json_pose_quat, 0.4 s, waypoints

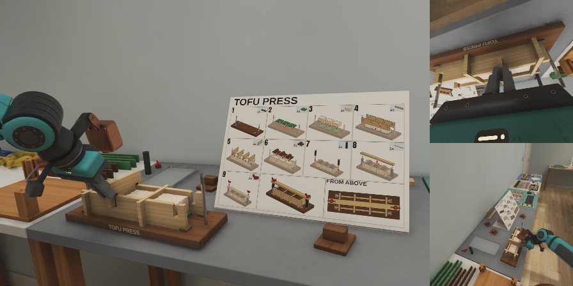R 477 -152 943, 57 12 -81, -20 98 0, 9. Base. Camera 126 -773 1185, 75 63 -22, 63 -77 -7
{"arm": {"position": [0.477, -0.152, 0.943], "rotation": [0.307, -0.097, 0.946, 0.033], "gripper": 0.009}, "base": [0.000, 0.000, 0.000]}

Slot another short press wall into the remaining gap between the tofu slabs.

{"arm": {"position": [0.477, -0.151, 0.932], "gripper": 0.000}}
